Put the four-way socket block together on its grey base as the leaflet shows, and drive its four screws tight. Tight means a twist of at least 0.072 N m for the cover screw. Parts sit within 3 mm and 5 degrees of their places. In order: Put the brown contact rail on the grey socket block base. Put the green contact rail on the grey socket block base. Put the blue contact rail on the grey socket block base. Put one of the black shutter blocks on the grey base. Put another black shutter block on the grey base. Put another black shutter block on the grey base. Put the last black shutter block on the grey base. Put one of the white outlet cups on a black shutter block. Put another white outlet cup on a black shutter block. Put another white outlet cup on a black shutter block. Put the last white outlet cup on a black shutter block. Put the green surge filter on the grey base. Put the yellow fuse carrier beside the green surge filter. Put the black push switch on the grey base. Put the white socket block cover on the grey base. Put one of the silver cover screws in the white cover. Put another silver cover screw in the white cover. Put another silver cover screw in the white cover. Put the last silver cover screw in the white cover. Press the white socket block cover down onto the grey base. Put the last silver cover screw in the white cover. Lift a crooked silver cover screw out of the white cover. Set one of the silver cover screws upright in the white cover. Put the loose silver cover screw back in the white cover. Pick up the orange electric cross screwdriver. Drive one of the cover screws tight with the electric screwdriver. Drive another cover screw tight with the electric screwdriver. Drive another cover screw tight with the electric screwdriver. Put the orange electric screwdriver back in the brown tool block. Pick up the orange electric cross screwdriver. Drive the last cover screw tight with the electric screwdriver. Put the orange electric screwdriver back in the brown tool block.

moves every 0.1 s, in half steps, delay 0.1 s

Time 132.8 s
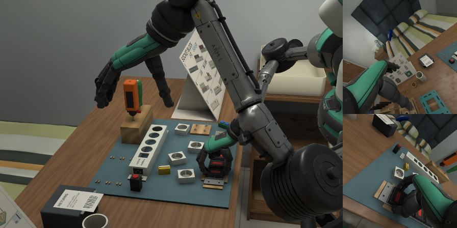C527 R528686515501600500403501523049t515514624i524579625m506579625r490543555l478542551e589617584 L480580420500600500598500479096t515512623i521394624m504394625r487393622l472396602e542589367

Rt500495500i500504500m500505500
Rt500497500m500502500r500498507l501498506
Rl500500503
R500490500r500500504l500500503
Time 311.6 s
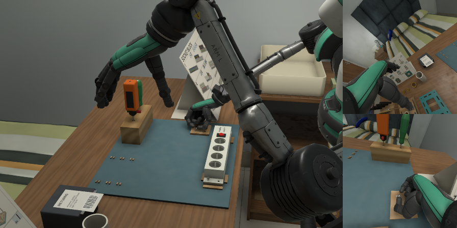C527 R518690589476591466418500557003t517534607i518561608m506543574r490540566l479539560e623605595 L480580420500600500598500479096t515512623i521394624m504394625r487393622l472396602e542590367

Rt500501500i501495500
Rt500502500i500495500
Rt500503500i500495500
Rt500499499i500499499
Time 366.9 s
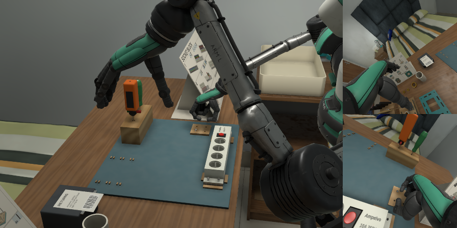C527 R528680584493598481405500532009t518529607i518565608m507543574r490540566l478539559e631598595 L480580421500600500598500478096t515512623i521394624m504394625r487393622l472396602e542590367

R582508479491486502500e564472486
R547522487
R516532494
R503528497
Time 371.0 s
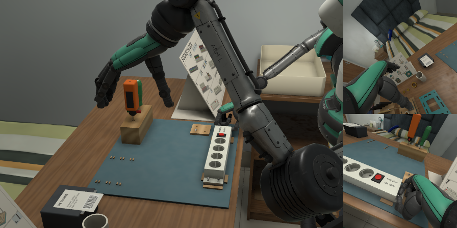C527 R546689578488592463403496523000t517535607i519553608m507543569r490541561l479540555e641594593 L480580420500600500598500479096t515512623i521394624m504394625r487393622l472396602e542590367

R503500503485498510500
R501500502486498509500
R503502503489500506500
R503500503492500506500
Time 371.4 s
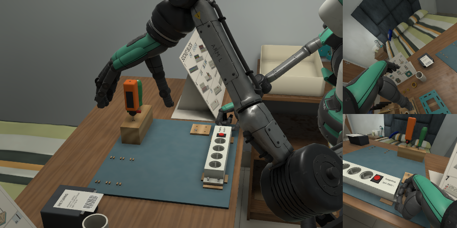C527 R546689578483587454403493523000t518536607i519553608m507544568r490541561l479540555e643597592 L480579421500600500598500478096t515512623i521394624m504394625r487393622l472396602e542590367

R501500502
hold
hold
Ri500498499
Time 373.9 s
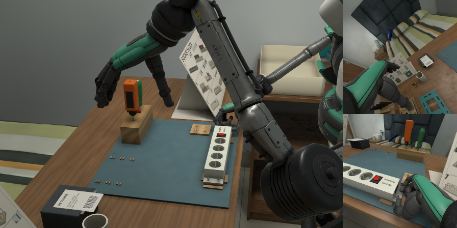C527 R547689579480585451403491523009t518529606i518564608m506543574r490540566l479539559e645600592 L480579421500600500598500478096t515512623i521394624m504394625r487393622l472396602e542590367

R500498500502500499500
R499500498506500498500
R500500497510502497500
R500500497512502495500
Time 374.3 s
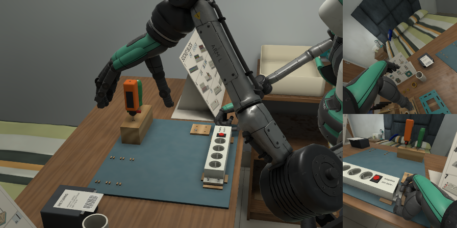C527 R547689579481586452403491523009t518529606i518564608m506543574r490540566l479539559e647602591 L480580421500600500598500479096t515512623i521394624m504394625r487393622l472396602e541590368

R500498497513502494500
R500498497513502494500
R500500497513502494500
R500500497512502495500
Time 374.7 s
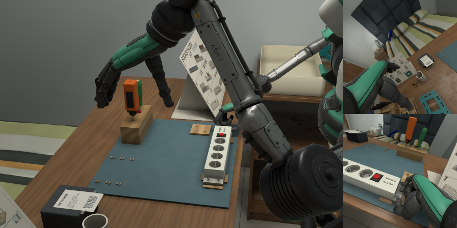C527 R547689579483590460403493524009t518529606i518564608m506543574r490540566l479539559e645598592 L480580420500600500598500479096t515512623i521394624m504394625r487393622l472396602e541590368

R499500496512500495500
R499500496512500495500
R499500496513502497500
R499498498513502497500e500498497
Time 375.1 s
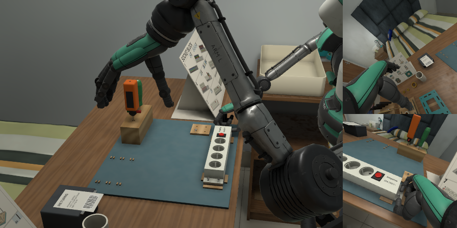C527 R547689578487594468403494523009t518529606i518564608m506543574r490540566l479539559e643594593 L480580421500600500598500479096t515512623i521394624m504394625r487393622l472396602e541590368

R499498498513502497500
R500500500512502495500
R497498500509502498500
hold
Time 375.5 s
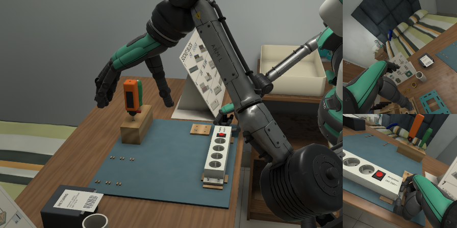C527 R547689578488596476403494524009t518529606i518564608m506543574r490540566l479539559e643595593 L480579420500600500598500478096t515512623i521394624m504394625r487393622l472396602e542590368

R501500502502500499500
hold
Rt500505500i500494500
hold
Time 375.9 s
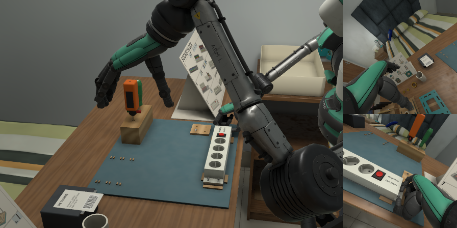C527 R547689578489597478403495524009t518529606i518564608m506543574r490540566l479539559e643595593 L480580420500600500598500479096t515512623i521394624m504394625r487393622l472396602e542590368

Ri500494500
Rt500502500i501494500m500501501
Ri501494499
Rt500502500i501494499
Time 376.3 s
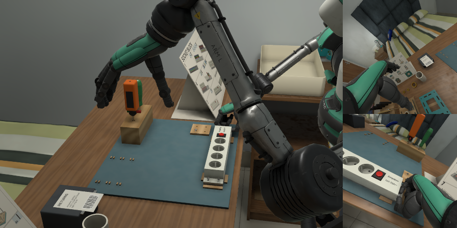C527 R547689578489597478403495524001t518534607i518557609m506543574r490540566l479539559e643595593 L480580420500600500598500479096t515512623i521394624m504394625r487393622l472396602e542590368

Rt500499499i500499499
Rt500501498i500498498m500500499r500500499l500500499
Rm500500497r500500497l500500498
Rt500502499i500498499l500500497
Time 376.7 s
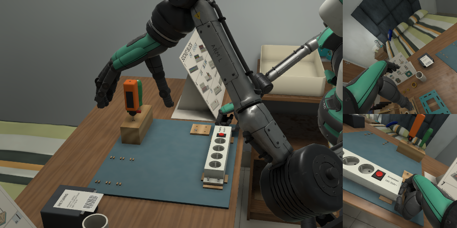C527 R547689578489597478403495524000t517534606i519554608m506544574r490540566l479539559e643595592 L480580421500600500598500479096t515512623i521394624m504394625r487393622l472396602e542590368

Rm500500497r500500497
Rm500500497r500500497l501501498
Rm500500497r500501498
Ri501497499m500500497r500501498l500501498
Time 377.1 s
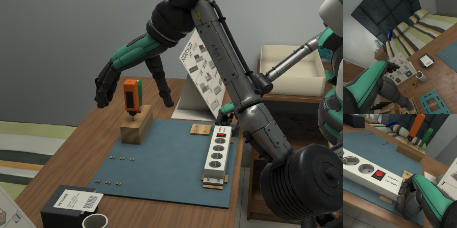C527 R547689578489597478403495524000t517535606i519554608m506544570r490540562l479539556e643595592 L480580421500600500598500478096t515512623i521394624m504394625r487393622l472396602e542590368

hold
Re491490502 Le499500498
hold
R500502497t501503500i500497499r500501499e488488502
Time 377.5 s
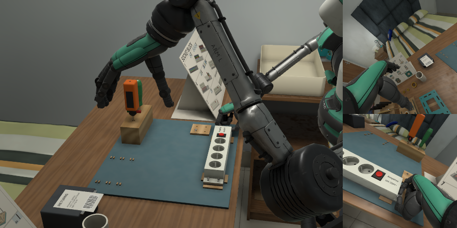C527 R546689578489597478403495524000t517535606i519553608m506544567r490541560l478540554e643594593 L480579421500600500598500478096t515512623i521394624m504394625r487393622l472396602e542590368

Re490488500
hold
Re488490502 Le499502498
hold
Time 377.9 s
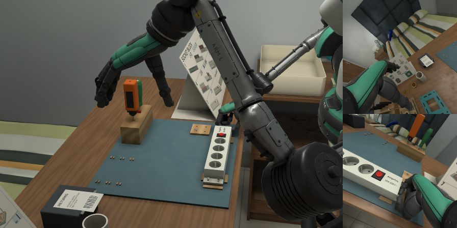C527 R547689578489597478403495524000t517535607i519553608m506544567r490541559l478540554e641592593 L480579421500600500598500478096t515512623i521394624m504394625r487393622l472396602e542589367

R500502497500500500500e488486502
R499500498e491486502 Le497500505
R502502499498500501500e488492502
R503502500491498502500
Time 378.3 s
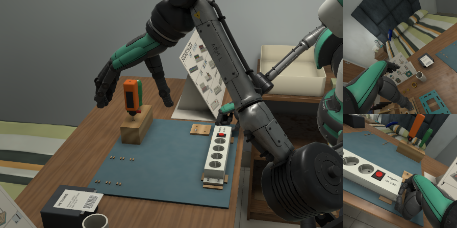C527 R546689578489597478403495524000t517535607i519553608m506544567r490541559l478540554e639589594 L480579421500600500598500479096t515512623i521394624m504394625r487393622l472396602e542589367

R503504503484498503500
R502504506480498504500
R502504506481500505500
R502504506485500504500
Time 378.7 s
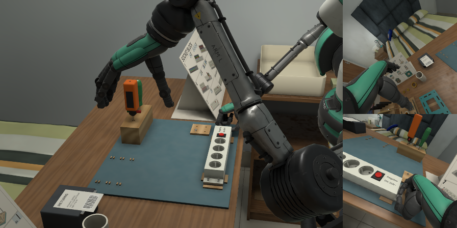C527 R547689578487594469403494523000t518535607i519554608m506544567r490541559l478540554e636587594 L480580420500600500598500479096t515512623i521394624m504394625r487393622l472396602e542590368

R501504507488500502500
hold
R501504504
hold
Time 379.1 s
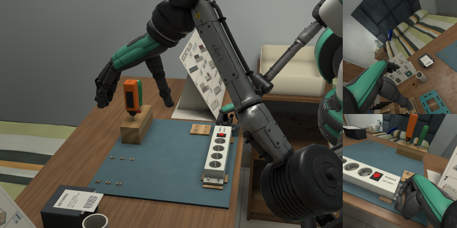C527 R547689579486591461403495523000t518536606i519553608m506544567r490541559l478540554e633585594 L480580420500600500598500479096t515512623i521394624m504394625r487393622l472396602e541590368

R499500498
hold
Rt499502498i500498499
Rm500500501r500500501
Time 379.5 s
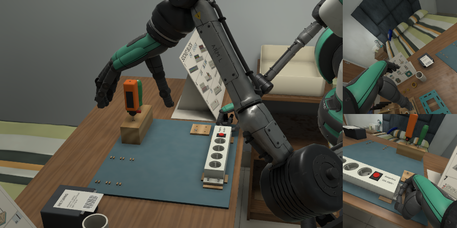C527 R547689579486591461403495523000t518536606i519552608m506544567r490541559l478540554e633585594 L480579420500600500598500478096t515512623i521394624m504394625r487393622l472396602e541590368

hold
hold
Rt500501500i500499500
Rt501500500i500501500m500500499r500500499
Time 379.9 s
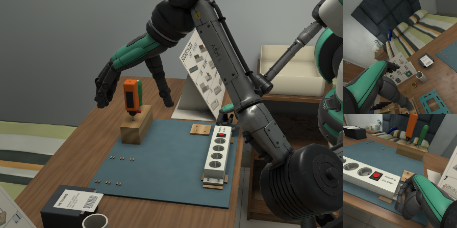C527 R547689579486591461403495523000t518536606i519552608m506544568r490541560l478540554e633586594 L480580421500600500598500479096t515512623i521394624m504394625r487393622l472396602e541590368

Rt500499500
Rt500498500i500502500
Rt500497500i500503500
Rt500496500i499504500
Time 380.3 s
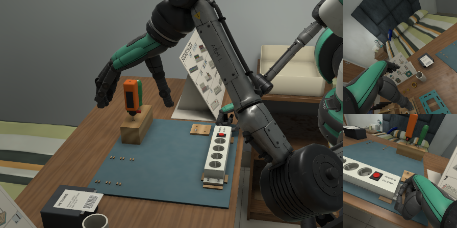C527 R547689579486591461403495523000t518535606i519553608m506544567r490541560l478540554e633586594 L480580421500600500598500479096t515512623i521394624m504394625r487393622l472396602e541590368

Rt499491500i498510500m500500502r500500502l500500502
Rt499493501m500499504r500500503l500500503
Ri499506500m500498504r499500503
Rm500499503
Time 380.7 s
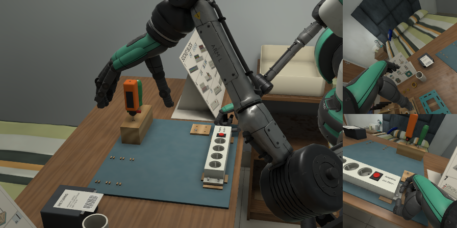C527 R547689579486591461403495523010t517527606i518562608m506543569r490541561l478540556e633586594 L480580420500600500598500479096t515512623i521394624m504394625r487393622l472396602e541590368

R501500502m500501504r500500502l500500502
R501498504r500500502
R502496506m500501502
Rr500499501l501499501
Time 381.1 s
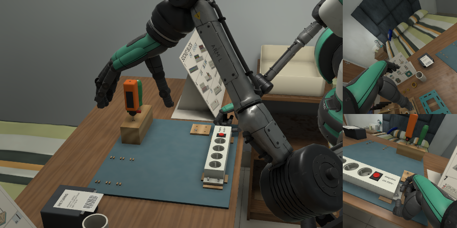C527 R547689579486591461403495523012t517527606i518565608m506543574r490541564l478540558e633585594 L480580420500600500598500479096t515512623i521394624m504394625r487393622l472396602e541590368

Rt500501500r500499501
Rt500503500
Rr500500501
hold
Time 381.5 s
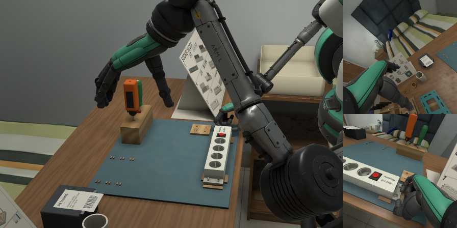C527 R547689579486591461403495523011t517527607i518565608m506543574r490540565l479539559e633585594 L480580420500600500598500479096t515512623i521394624m504394625r487393622l472396602e541590368

R500498500504500499500
R499496498509500498500
R500496497512500495500
R500496497512500495500
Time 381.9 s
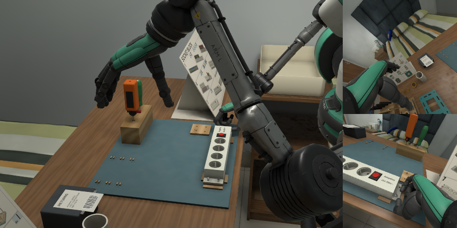C527 R547689580486592464403495523010t517529607i518565608m506543574r490541566l479539559e634585594 L480580421500600500598500479096t515512623i521394624m504394625r487393622l472396602e541590368

R500496497512500495500
R500494497512500495500
R500494497513500494500
R500496497513500494500e514508499
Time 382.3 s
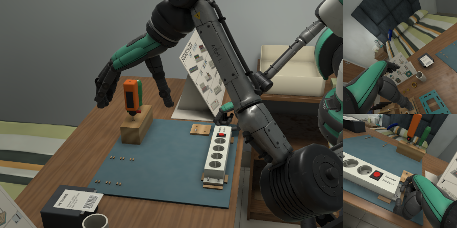C527 R547688579490595472403496523010t517529607i518565608m506543574r490541566l479539559e635585594 L480580420500600500598500479096t515512623i521394624m504394625r487393622l472396602e541590368

R499496496512500495500
R497496497512500495500
R499494498513500494500
R500496497515500496500
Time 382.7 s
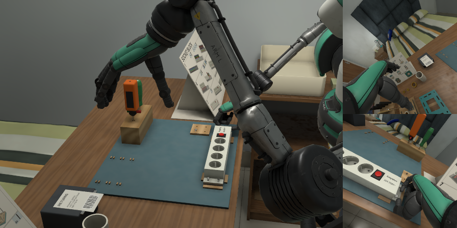C527 R547687579493598480403498523010t517529607i518565608m506543574r490541566l479539559e637586594 L480580420500600500598500479096t515512623i521394624m504394625r487393622l472396602e541590368

R500496497513500497500
R500496497512500495500
R499496498512500495500
R500496497510500497500
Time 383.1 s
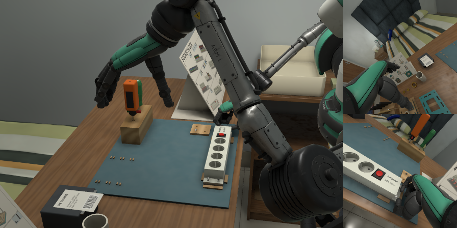C527 R547687579496599489403499523010t517529607i518565608m506543574r490541566l479539559e637587594 L480580420500600500598500479096t515512623i521394624m504394625r487393622l472396602e541590368

hold
hold
hold
R499504498
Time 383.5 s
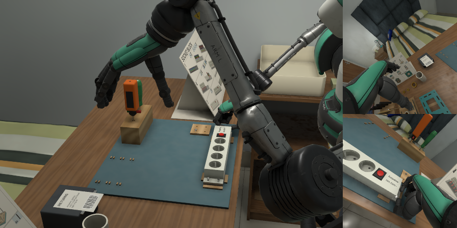C527 R547686579498600494403499523010t517529607i518565608m506543574r490541566l479539559e637587594 L480580420500600500598500479096t515512623i521394624m504394625r487393622l472396602e541590368

R498508494
R499512493
R499512496
hold
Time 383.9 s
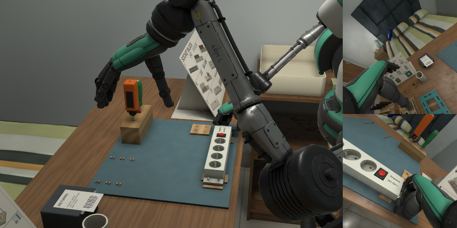C527 R547688578498600494403499523010t517529607i518565608m506543574r490541566l479539559e637589594 L480580420500600500598500479096t515512623i521394624m504394625r487393622l472396602e541590368

R500504500
hold
Rt500504500i500495500
hold
Ri500495500
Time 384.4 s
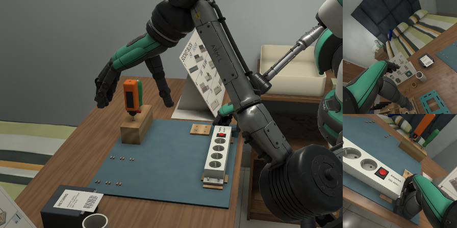C527 R547689578498600493403499523008t517530607i518564608m506543574r490541566l479539559e637590594 L480580420500600500598500479096t515512623i521394624m504394625r487393622l472396602e541590368

Rt500502500i500495500
Rt500502500i501495500
Rt500502500i501495500
Rt500503500i501495500
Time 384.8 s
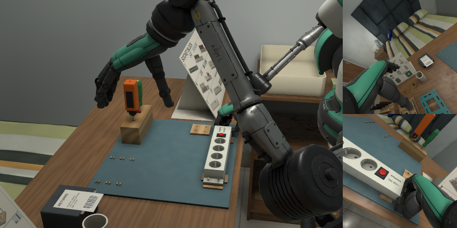C527 R547689578498600493403499523001t517534607i518557608m506543574r490541566l479539559e637590594 L480580420500600500598500479096t515512623i521394624m504394625r487393622l472396602e541590368

Rt500503500i500495500
Rt501500498i500498498r500500499
Rt501502497i501498497m500500497r500500497l500500498
hold
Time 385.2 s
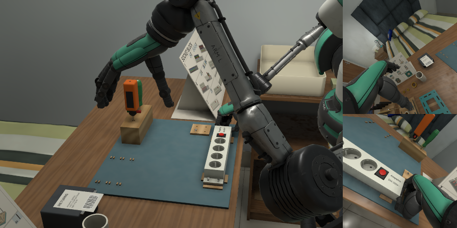C527 R547689578498600494403499523000t517535607i519554609m506543574r490541566l479539559e637590594 L480580420500600500598500479096t515512623i521394624m504394625r487393622l472396602e541590368

Rt500504499i500496499m500500497r500500497l501500497
Ri500496499m500500497r500500497
Rm500500497l500500498
Rm500500497r500501498l500501498
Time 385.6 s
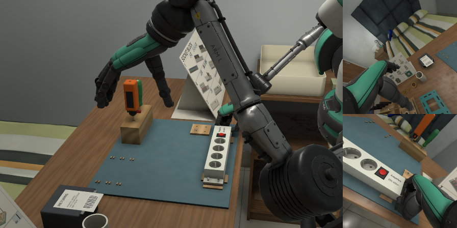C527 R547689578498600493403499523000t517535606i519554608m506543570r490540562l479539556e637590594 L480580421500600500598500479096t515512623i521394624m504394625r487393622l472396602e541590368

hold
R498500501
R498500504
R498500504
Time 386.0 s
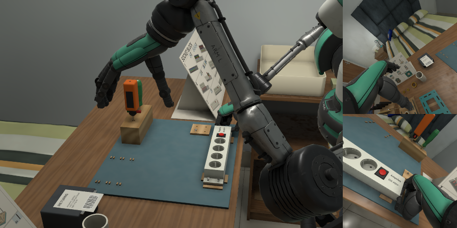C527 R547689578498600493403499523000t517535606i519554608m506543567r490541560l479540554e637590594 L480580420500600500598500479096t515512623i521394624m504394625r487393622l472396602e541590368

R497500505
R497500505m500501499r500501499l500500499
R498502504
R498502501
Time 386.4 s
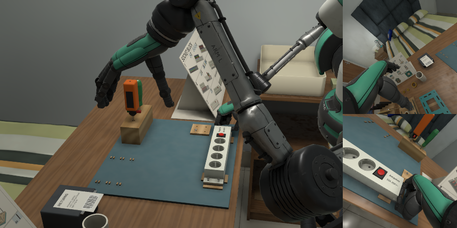C527 R546689579498600493403499523000t517535606i519554609m506544567r490542560l479540554e636590594 L480580420500600500598500479096t515512623i521394624m504394625r487393622l472396602e541590368

R499502498
R500502497
hold
R503502500
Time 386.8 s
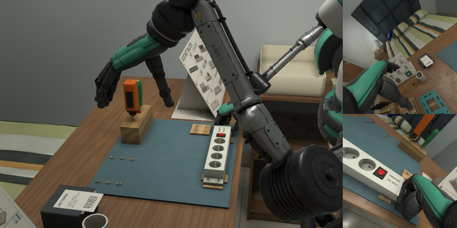C527 R546689579498600494403499523000t517535606i519554609m507544566r490542559l478540553e636590594 L480579420500600500598500479096t515512623i521394624m504394625r487393622l472396602e541590368

hold
hold
R500502500t501502500i501495497
hold
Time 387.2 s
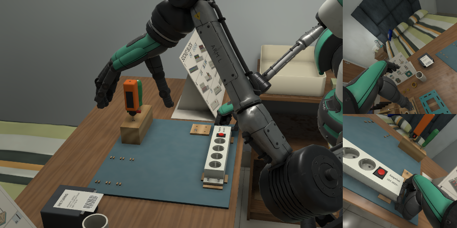C527 R546689579498600493403499523000t517535606i519554609m507544566r490542559l478540553e636590594 L480580420500600500598500479096t515512623i521394624m504394625r487393622l472396602e541590368

hold
Rt500502500i501497498
Rt500501500i500499499
Rt500499500i500501500
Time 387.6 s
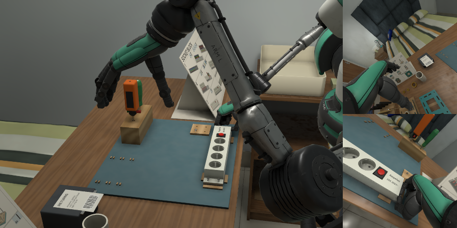C527 R546689579498600493403499523000t517535606i519554609m507544566r490542559l478540553e636590594 L480580420500600500598500479096t515512623i521394624m504394625r487393622l472396602e541590368

Rt500498500i500501500
Rt500497500i500502500
Rt500497501i499503500
Rt500494501i499507499m500500501r500500501l500500501
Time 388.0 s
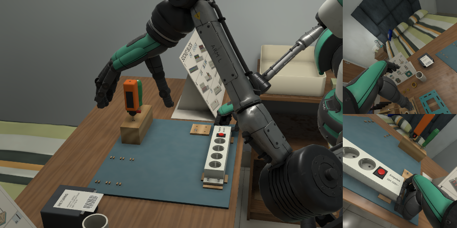C527 R546689579498600493403499523002t517533606i519556609m507544566r490542559l478540553e636590594 L480580420500600500598500479096t515512623i521394624m504394625r487393622l472396602e541590368

Ri499509500m500500502r500500502l500499503
Rt500498500i499506500m500501504r500500503l500499504
Rt500501500m500500505l501499504
Rm500499505r500500502
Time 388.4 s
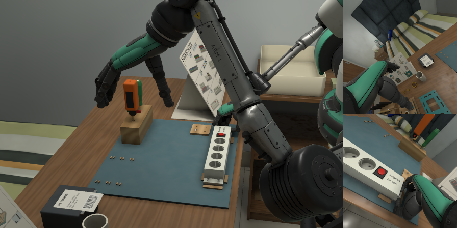C527 R546689579498600493403499523011t517528606i517564608m507545569r490542562l478539557e636590594 L480580420500600500598500479096t515512623i521394624m504394625r487393622l472396602e541590368

R500496500497500500500r500500502l500500502
R501492502494500499500l500500501
R501492504491500502500m500500501r500499501l500500501
R501494504490500503500r500499501
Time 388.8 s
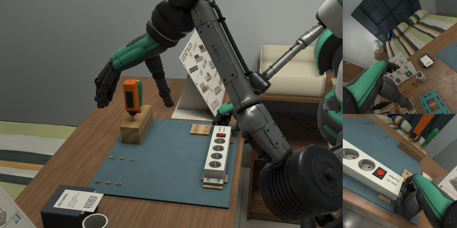C527 R546688579498600491403500523009t517529606i517565608m507543573r490542564l479539559e637589594 L480580421500600500598500479096t515512623i521394624m504394625r487393622l472396602e541590368

R503496503488500502500i500500499
R503494503488500502500r500499501
R501494504488500502500
R501496504491500502500
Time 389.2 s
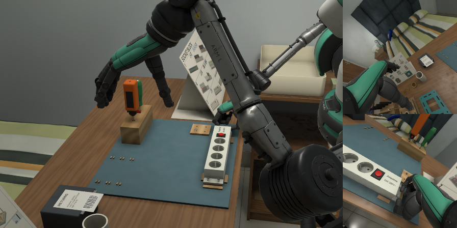C527 R547687579496599483403500523009t517530606i518565608m507543574r490541565l479539560e637587594 L480580421500600500598500479096t515512623i521394624m504394625r487393622l472396602e541590368

R500498503494500502500r500500501
hold
hold
hold
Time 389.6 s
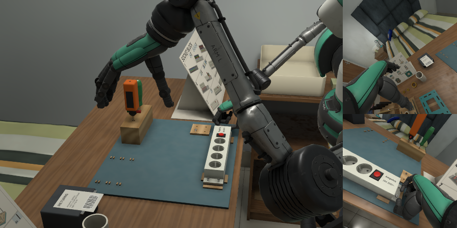C527 R547687580495598480403500523009t517530606i518565607m507543574r490540566l479539560e637586594 L480580421500600500598500479096t515512623i521394624m504394625r487393622l472396602e541590368

R494488499502498499500
R484480503504494499500
R461484509509486498500
R437494515512476498500
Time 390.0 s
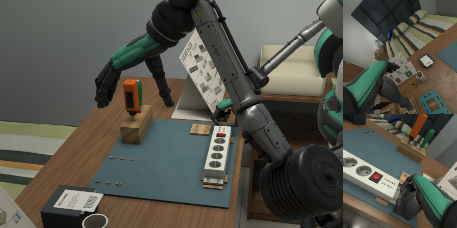C527 R545684580496598482402500520009t517530606i518565607m507543574r490540566l479539560e636585594 L480579420500600500598500479096t515512623i521394624m504394625r487393622l472396602e541590368

R417502519517470499500
R407504522518466500500
R408504521518466500500
R420506517517468502500
